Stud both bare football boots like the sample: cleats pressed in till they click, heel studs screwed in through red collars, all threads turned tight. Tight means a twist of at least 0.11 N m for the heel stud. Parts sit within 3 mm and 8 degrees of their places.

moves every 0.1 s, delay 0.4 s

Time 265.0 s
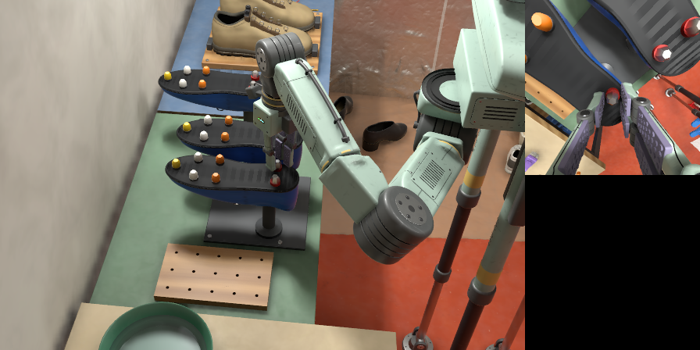C545 R506730489500600500574500567022e549695414

R500499500500443501500e508489502
R500500500500443500500e500500500
R500500500501442500500e498506498
R500500500500443500500e501499500
R500500500500443500500e502497501
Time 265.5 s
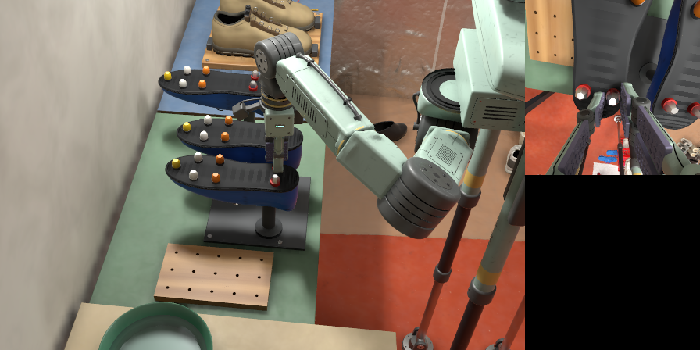C545 R506730489500600500484501599022e557681415

R500500500500443500500e499501500
R500500500500442500500e498504499
R500500500500442500500e500499500
R500500500500443500500e501499500
R500500500500443500500e500500500
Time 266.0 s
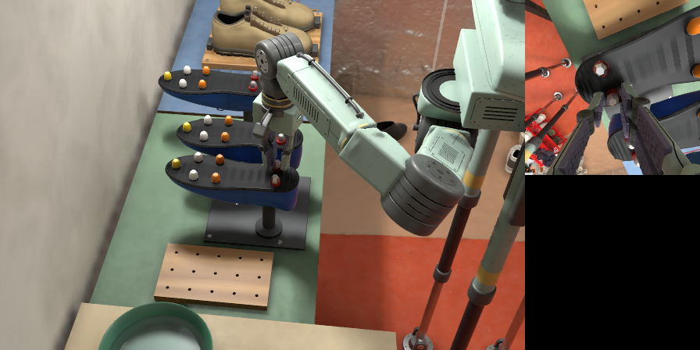C545 R506730489500600500407500537022e557680415

R500500500500443500500e500501500
R500500500500443500500e499502500
R500500500500442500500e500499500
R500500500500443500500e501497501
R500500500500442500500e500500500
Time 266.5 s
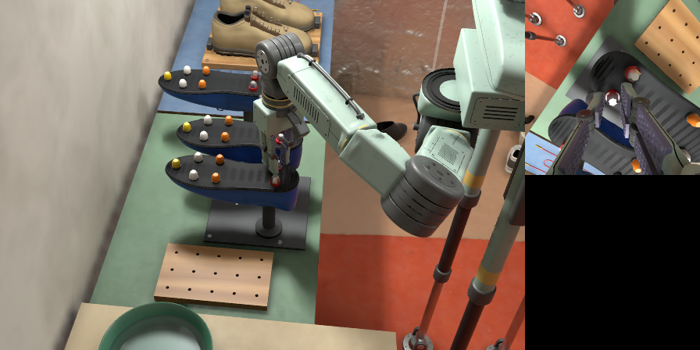C545 R506730489500600500421500438022e557681415

R500500500500442500500e500500500
R499500500500443500500e501498500
R500500500500442500500e500499500
R500500500500449500500e499502499
R500500500500460500500e497505499
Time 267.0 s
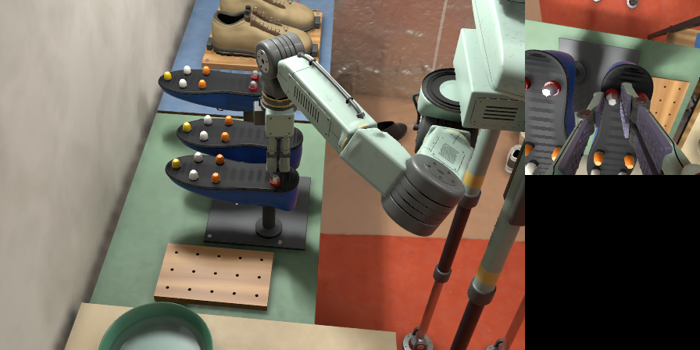C545 R506730489500600500514500401022e557680415

R500500500500474500478
R500500500500485500500
R500500500500494500500
R500500500
R500500500500512500500
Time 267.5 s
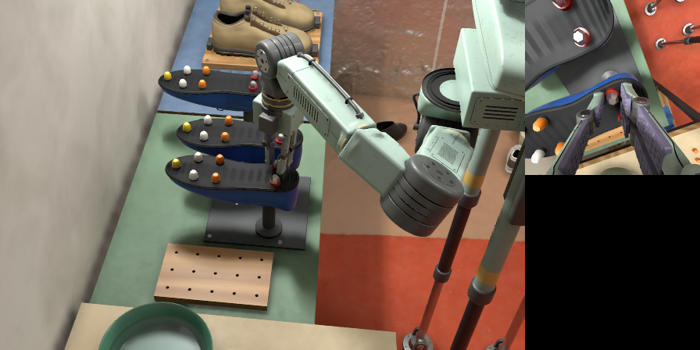C545 R506730489500600500587500451022e557681415

R500500500500534500500
R500500500500550500500
R500500500500556500500e490519497
R500500500500557500500e496508499
R500500500500557500500e500501500
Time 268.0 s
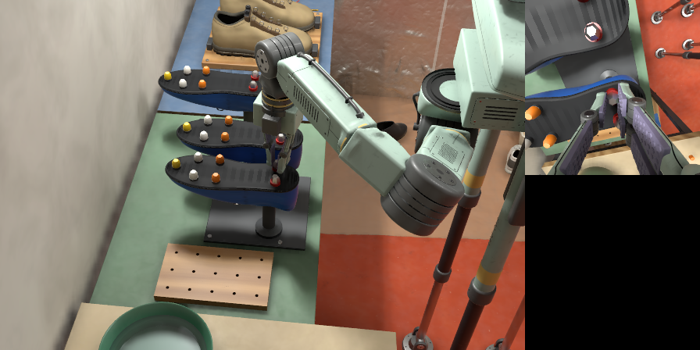C545 R506730489500600500591500458014e557681415

R500500500500557500500e500502499
R500500500500556500500e500500500
R500500500500557500500e501498500
R500500500500557500500e501499500
R500500500500557500500e499502500
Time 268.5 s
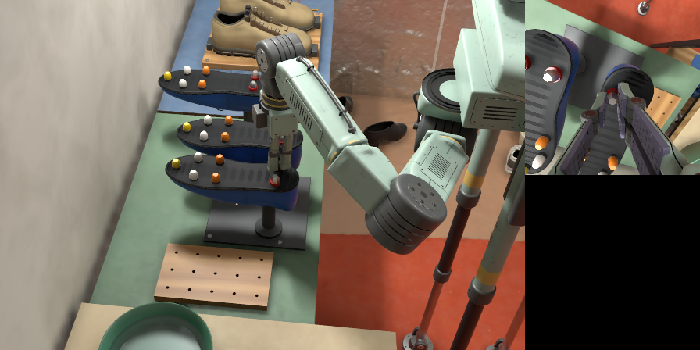C545 R506730489500600500516500401014e552689414

R500500499500557500500e500501500
R500500499500556500500e501499500
R500500500500557500500e500500500
R500500500500556500500e500499500
R500500500500557500500e498503500
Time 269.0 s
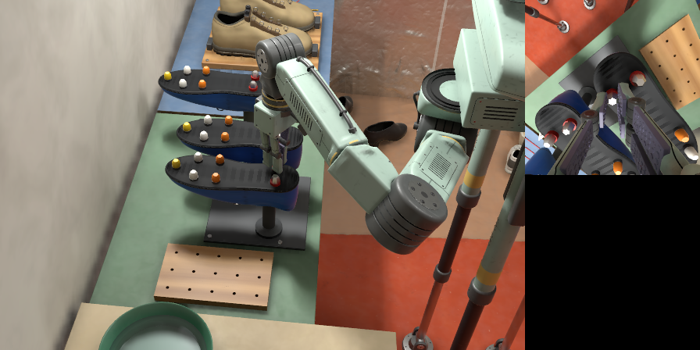C545 R506730489500600500424500435014e552689414

R500500499500556500500e500501500
R500500499500557500500e502496501
R500500500500556500500e499499501
R500500500500556500500e499501500
R500500500500557500500e499501500
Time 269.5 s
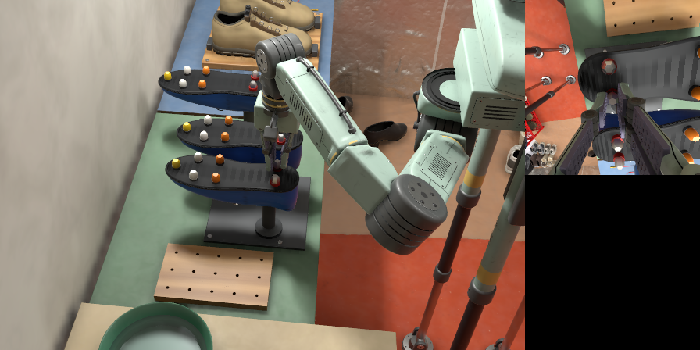C545 R506730489500600500405500531014e552690414

R500500500500556500500e499501500
R500500500500556500500e501498500
R500500500500557500500e496506500
R500500500500554500500e490518499
R500500500500547500500
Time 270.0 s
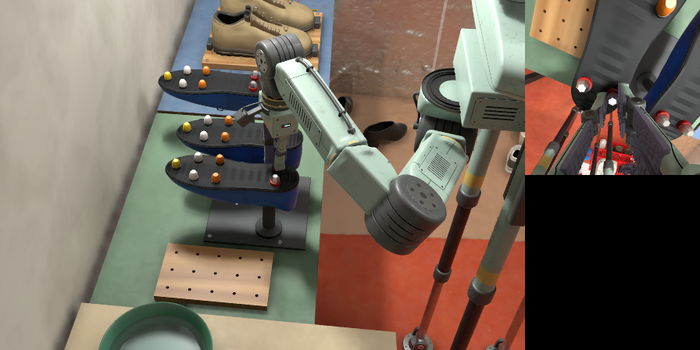C545 R506730489500600500478500598014e552689414

R500500500500534500500e491517500
R500500500500516500500
hold
hold
R500500500500500500510
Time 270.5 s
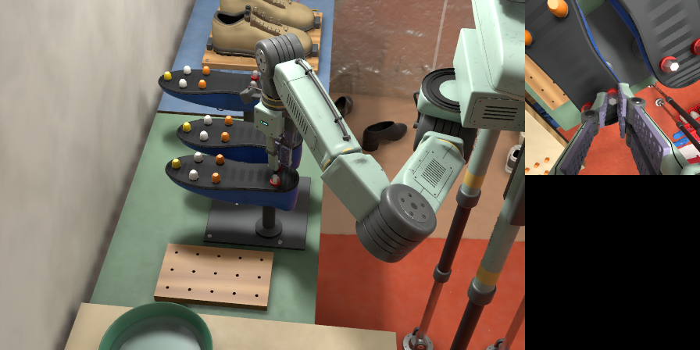C545 R506730489500600500568500573014e549696414

R500500500500500500508
hold
hold
R500500500500496500500
R500500500500477500500e507488499
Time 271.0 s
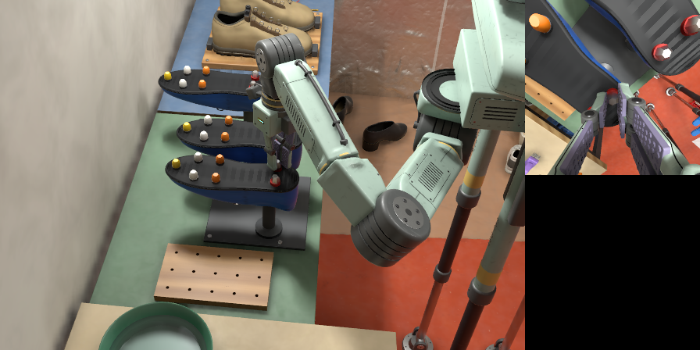C545 R506730489500600500578500562014e548697414

R500500500500456500500
R500499500500445500500e516471501
R500500500500442500500e518468503
R500500500500442500500e519467504
R500500500500443501500e512480503
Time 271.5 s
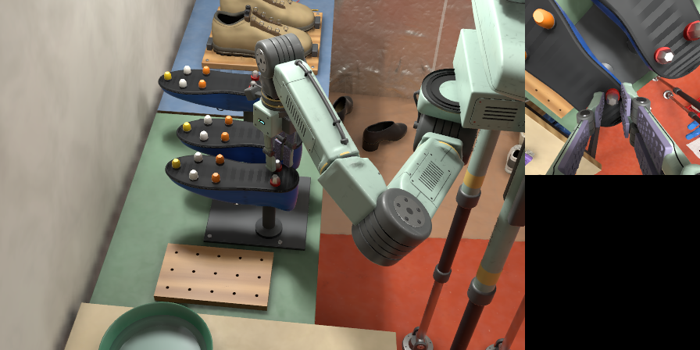C545 R506730489500600500569500572022e549695414

R500499500500442500500e506491501
R500500500500444500500e501500500
R500500500500442500500e501500500
R500500500500443500500e501499500
R500500500500443500500e500500500
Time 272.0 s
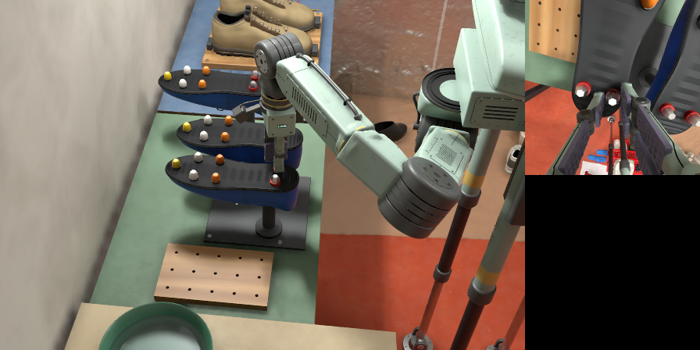C545 R506730489500600500474500596022e557681415

R500500500500442500500e498504499
R500500500500443500500e501499500
R500500500500442500500e502497500
R500500500500442500500e499501500
R500500500500443500500e497505499
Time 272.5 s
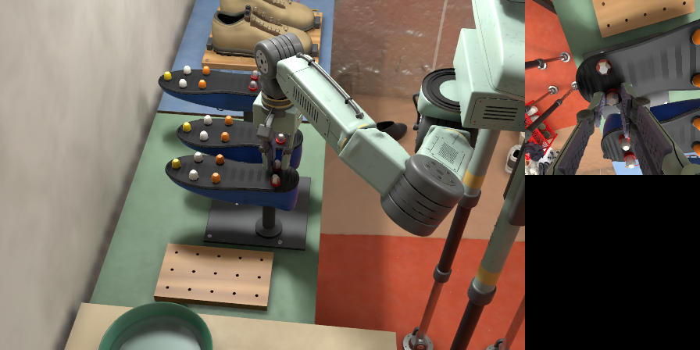C545 R506730489500600500404500526022e557680415

R500500500500443500500e501499501
R500500500500442500500e501498501
R500500500500442500500e499501500
R500500500500443500500e501498500
R500500500500444500500e501498501
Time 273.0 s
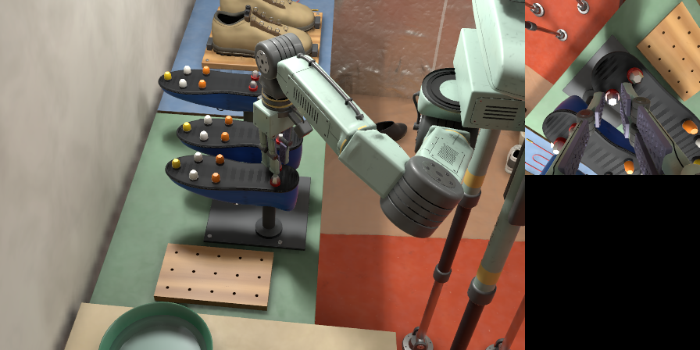C545 R506730489500600500428500431022e557681415

R500500500500442500500e499501500
R500500500500443500500e499502499
R500500500500444500500e499501500
R500500500500455500500
R500500500500466500478e502496501
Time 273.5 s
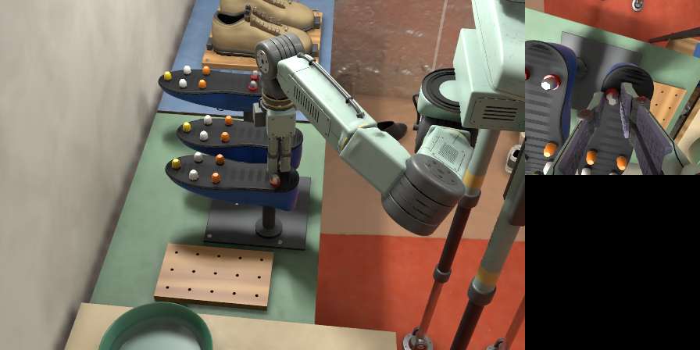C545 R506730489500600500524500403022e558680415

R500500500500480500500
R500500500500491500500
R500500500500497500500
R500500500500503500500
R500500500500523500500
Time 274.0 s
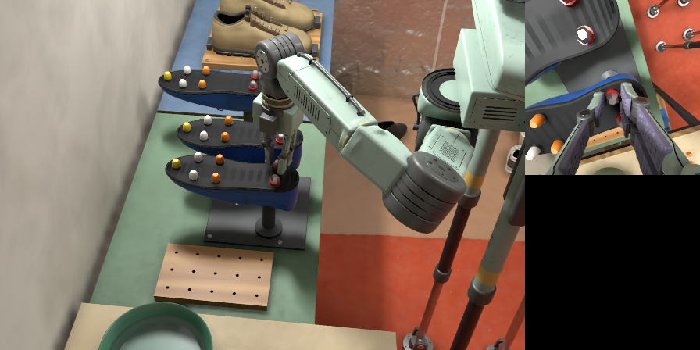C545 R506730489500600500590500456020e558679416

R500500500500544500500
R500500500500554500500
R500500500500556500500e491516498
R500500500500557500500e497507499
R500500500500557500500e499502500
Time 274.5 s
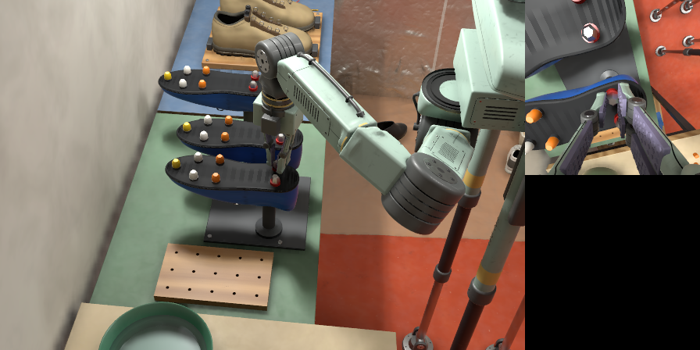C545 R506730489500600500588500452014e557681415

R500500500500557500500e500501500
R500500500500556500500e501499500
R500500500500557500500e501499500
R500500500500556500500e501498500
R500500500500557500500e498503500
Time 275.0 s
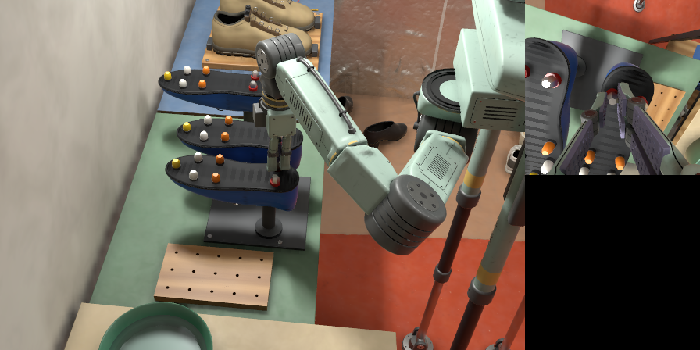C545 R506730489500600500506500400014e552690414

R500500500500557500500e499501500
R500500500500556500500e502496501
R500500500500557500500e500500500
R500500500500557500500e499500501
R500500500500556500500e498502500
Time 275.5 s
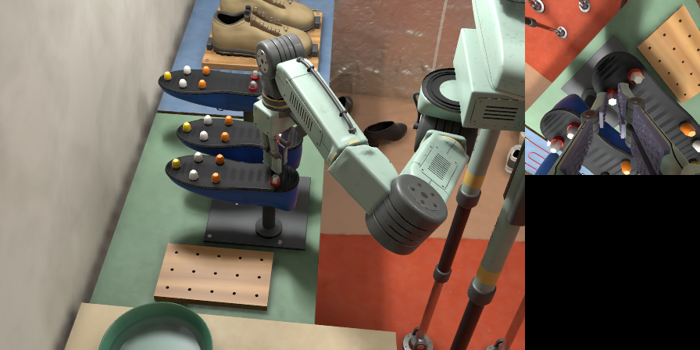C545 R506730489500600500424500435014e552690414

R500500500500557500500e500500500
R500500500500557500500e501497501
R500500500500557500500e500499501
R500500500500557500500e499501500
R500500500500557500500e499501500
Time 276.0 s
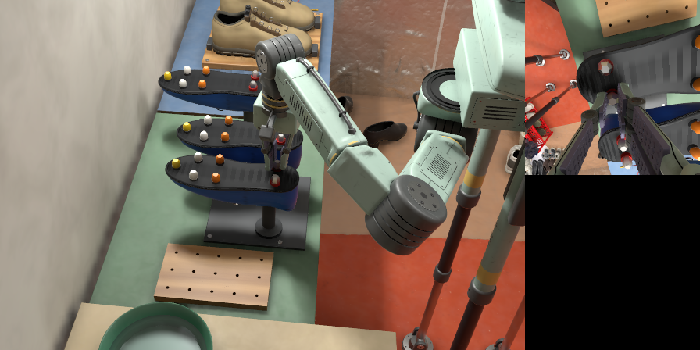C545 R506730489500600500409500541014e552690414

R500500500500557500500e500499500
R500500500500557500500e500498501
R500500500500555500500e495508500
R500500500500550500500
R500500500500541500500e488521500
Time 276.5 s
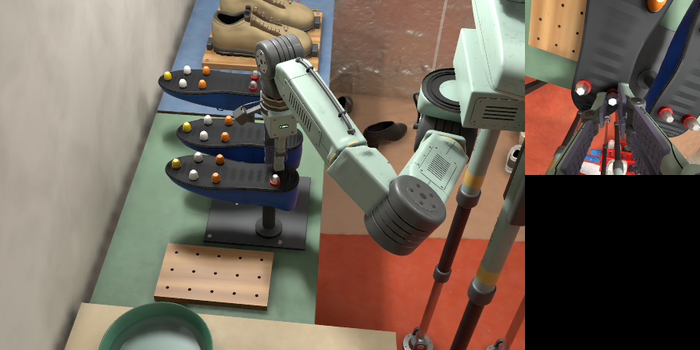C545 R506730489500600500488500599014e552690414

R500500500500524500500
R500500500500509500500
hold
hold
R500500500500500500510
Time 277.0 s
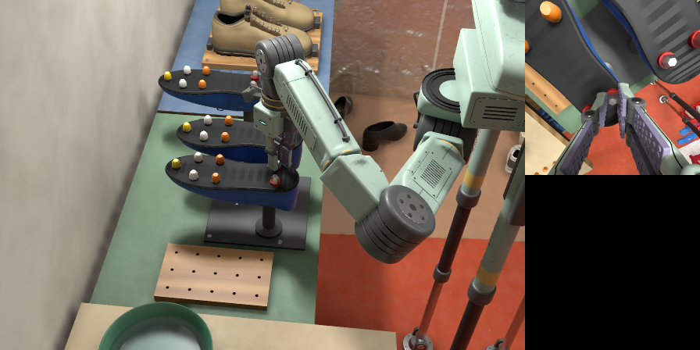C545 R506730489500600500573500569014e549695414

R500500500500500500508
hold
hold
R500500500500496500500
R500500500500477500500e508486500
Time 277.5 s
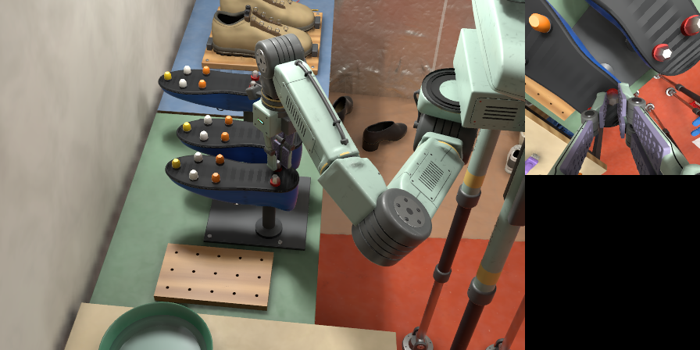C545 R506730489500600500578500562014e548697414

R500500500500456500500
R500499500500444500500e517470501
R500499500500442500500e518468503
R500500500500442500500
R500500500500443500500e510484503
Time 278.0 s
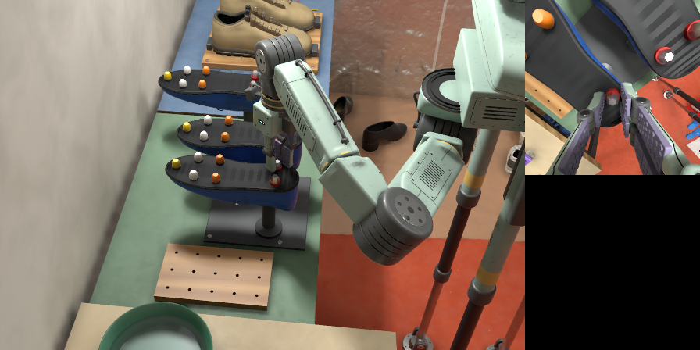C545 R506731489500600500575500567022e549695414

R500500500500443500500e503496500
R500500500500443501500e503497500
R500500500500443501500e501499500
R500500500500443500500e499502499
R500500500500443500500e499501500
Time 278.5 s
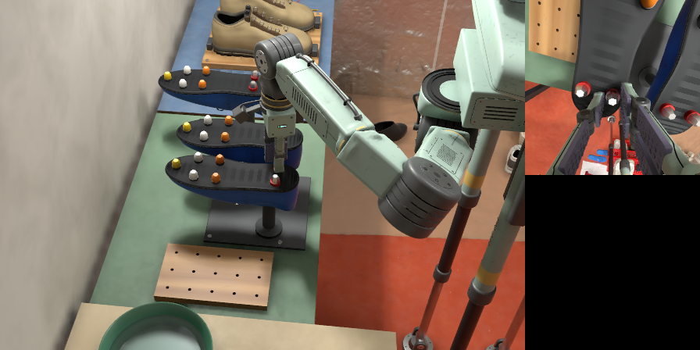C545 R506730489501600500484500599022e557681415

R500500500500443500500e500500500
R500500500500443500500e500500500
R500500500500442500500e500500500
R500500500500443500500e501500500
R500499500500443500500e501499500
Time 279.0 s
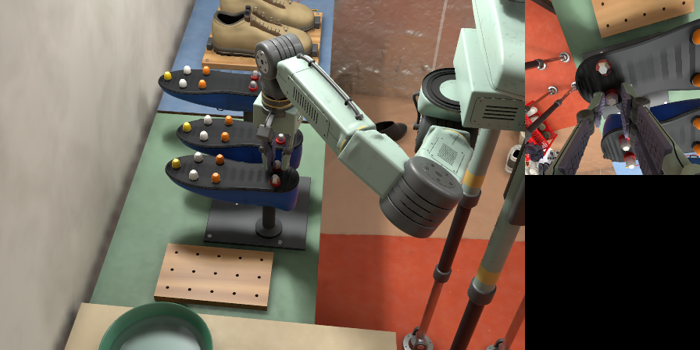C545 R506730489500600500404500527022e557681415

R500500500500443500500e501498500
R500500500500443500500e500500500
R500500500500443500500e498504499
R500500500500443500500e501499500
R501500500500443500500e502497500
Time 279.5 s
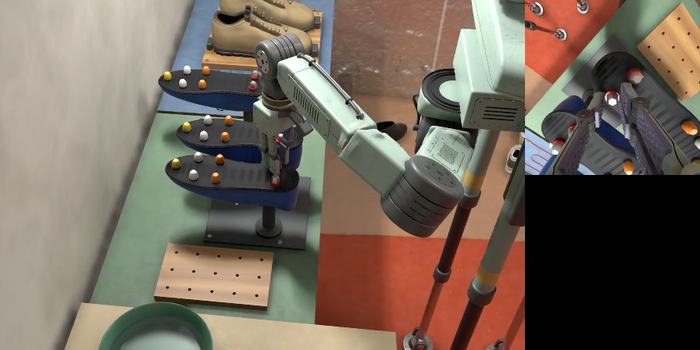C545 R506730489500600500429500430022e557681415

R501500501500443500500e499501499
R501500502500442500500e497505498
R500500502500444500500e500499500
R500500501500454500500e502495502
R500500501500466500478e499501500
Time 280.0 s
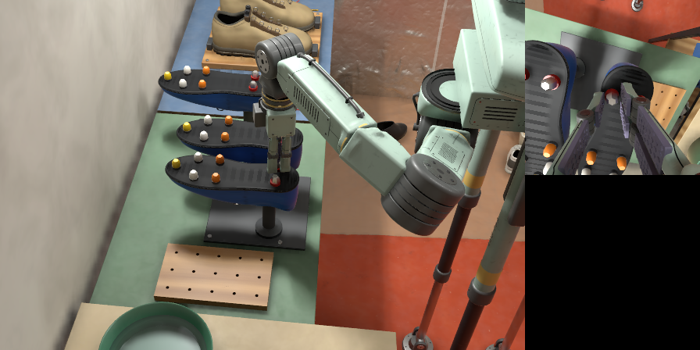C545 R506730489500600500514500401022e558680415

R500500501500480500500
R500500501500491500500
R500500500
R500500500500503500500
R501500500500522500500
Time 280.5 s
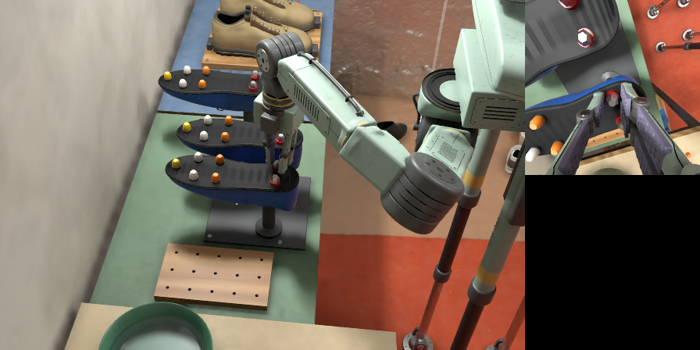C545 R507730490500600500588500452022e557680415

R501500499500542500500
R501500499500553500500e487527495
R501500499500555500500e494514497
R501500498500556500500e500505498
R501500498500555500500e501504498
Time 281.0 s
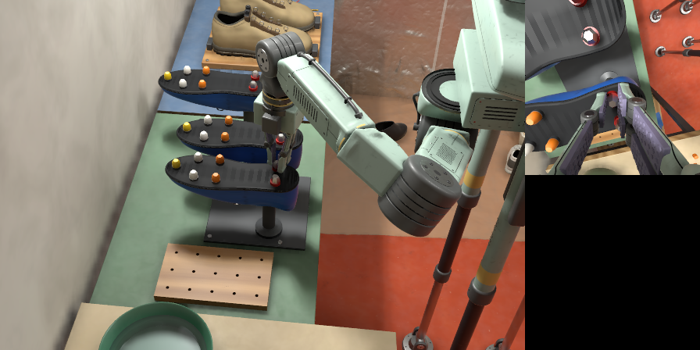C545 R507730490500600500588500453014e556682415

R500500498500555500500e502501499
R500500498500555499500e504496499
R499500498500555500500e501500500
R499500498500554500500e501500500
R499500498500555500500e499502500
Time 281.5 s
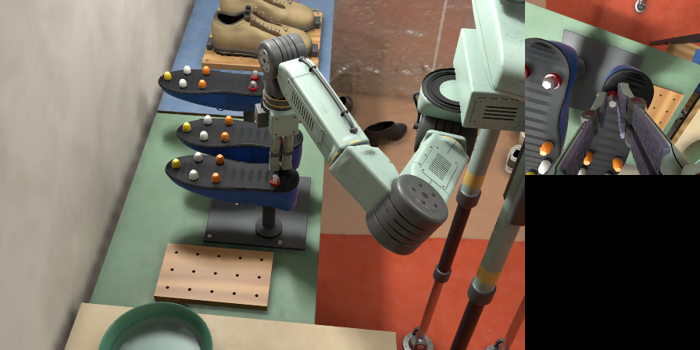C545 R507730489499600500520500402014e553690413

R499500499500555500500e499501500
R498500499500555500500e499501500
R498500499500555500500e500498501
R498500499500555500500e500498501
R498500500500555500500e500497501
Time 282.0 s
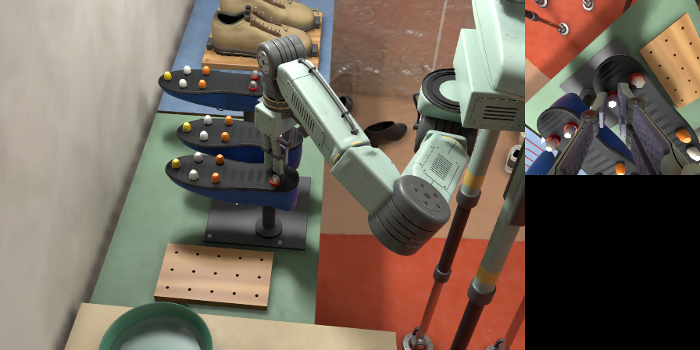C545 R507730488500600500429500430014e553690413

R498500500500555500500e497502501
R498500500500555500500e499499501
R498500501500556500500e498500501
R499500501500555500500e498499501
R499500501500555500500e498499501
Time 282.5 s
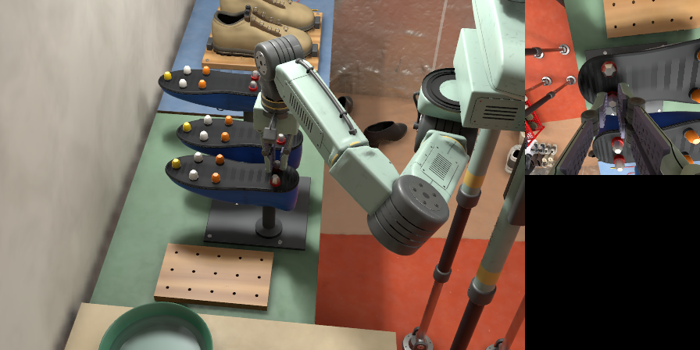C545 R506731488500600500402500522014e553689413

R499500501500554500500e497501501
R499500501500549500500e500497501
R500500501500541500500e501498500
R500500501500526501500
R500500500
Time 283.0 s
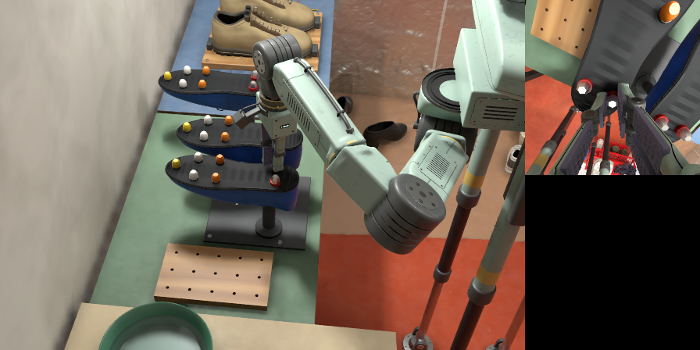C545 R505731489501600500475500597014e552689414

R500500500500503500500
hold
R500500500500501500510
R500500500500501500508
hold
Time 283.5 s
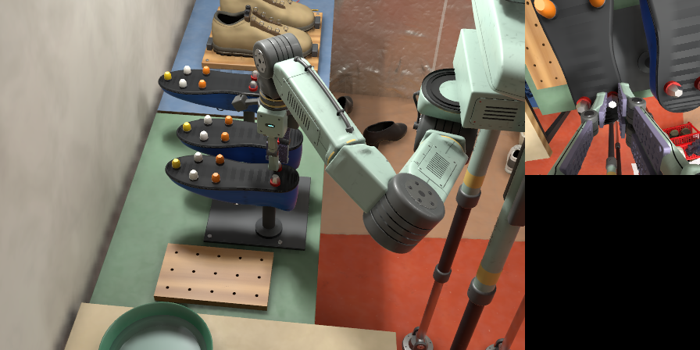C545 R505731489500600500531500595014e552689414

hold
R500499500
R500494500
R500487500
R500477500e501488504
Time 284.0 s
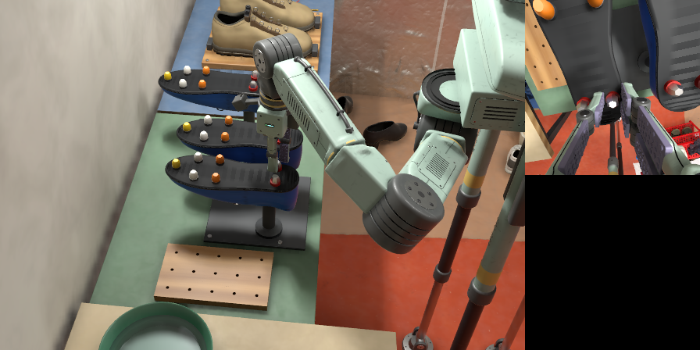C545 R505731489500600500532500595022e551689414

R501469500500500500538e502483505
R505462499e504481506
R508460499e505481506
R511465499e506484505
R512470499e506486504
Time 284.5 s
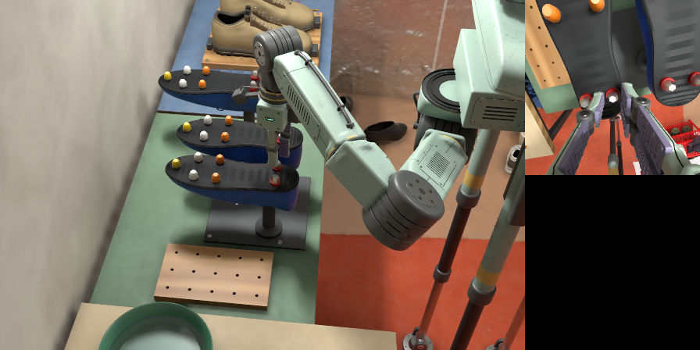C545 R505725489500600500532500595022e552687415

R510479499e506490502
R507488499
R504495499
hold
R500500500
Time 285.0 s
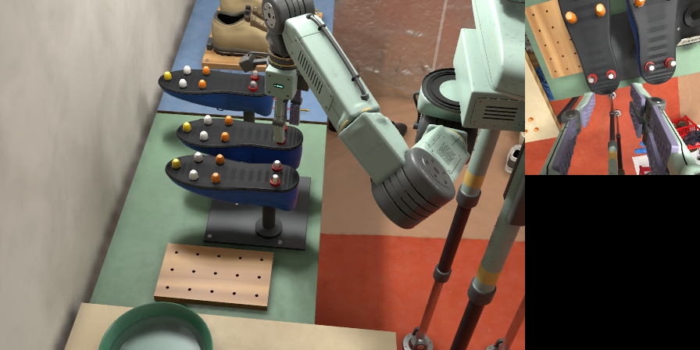C545 R510706489500600500532500595051e555678417

hold
hold
hold
hold
hold
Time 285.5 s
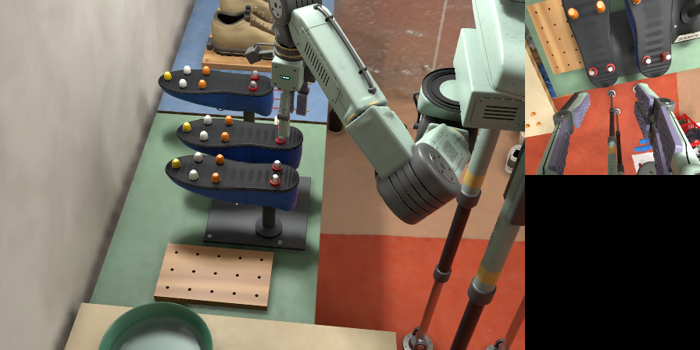C545 R512703488500600500532500595060e556677418

hold
hold
hold
hold
hold
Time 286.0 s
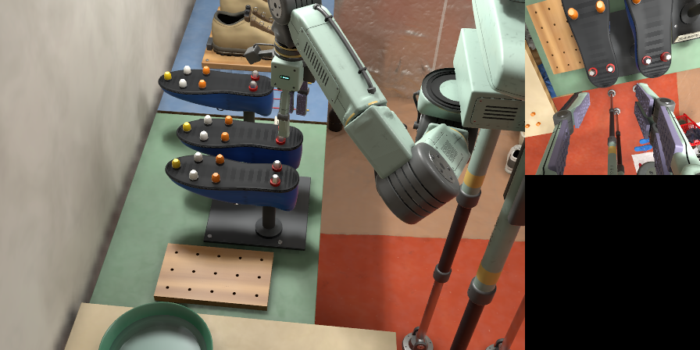C545 R512703488500600500532500595060e556677418

done
